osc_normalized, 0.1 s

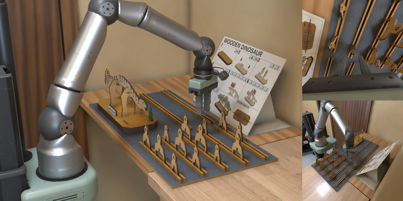R 555 -14 104, 0 0 -100, -90 -43 0, 34. Base. Camera -283 -1441 750, 38 86 -34, 91 -42 -3

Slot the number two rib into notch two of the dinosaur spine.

[0.001, -0.022, -0.009, -0.001, -0.002, -0.008, 0.38, 0.000, 0.000, 0.000]
